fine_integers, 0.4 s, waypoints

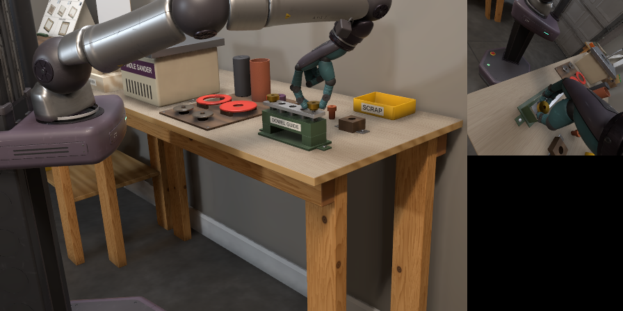R 576 17 98, 0 0 -100, -90 44 0, 22, tips 15 29 124, 23 65 125, 6 67 125, -10 43 56, -22 42 51. Base. Camera 411 -1158 421, -1 94 -34, 100 -1 -6
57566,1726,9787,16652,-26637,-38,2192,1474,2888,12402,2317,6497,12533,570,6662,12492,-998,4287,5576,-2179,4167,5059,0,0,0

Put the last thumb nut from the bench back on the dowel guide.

57632,1662,9702,8472,-30272,93,620,1727,5304,11599,2217,5297,12133,570,5562,12092,-1037,4256,5592,-2126,4126,5051,-9,14,3
